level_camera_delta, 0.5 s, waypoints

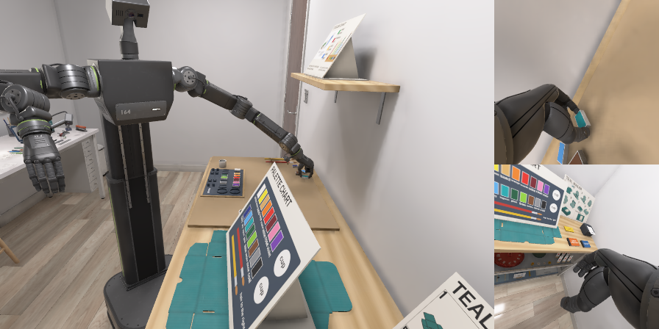R -441 285 590, 0 100 0, 66 0 -75, 47, tips 13 9 104, 18 69 105, 3 69 105, -11 69 102, -23 71 92. L 307 536 1263, 7 97 24, -96 0 27, 15, tips 13 -18 105, 13 -56 106, 6 -37 60, -8 -34 53, -18 -33 48. Base. Camera 563, 1 36 93, 100 -3 0

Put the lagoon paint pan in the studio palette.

R500500500500500500499t500500500m500500500r500501500l500500500 L495483501500558500485t501491498i501509497m500500496r500500496l501500496 B500500500
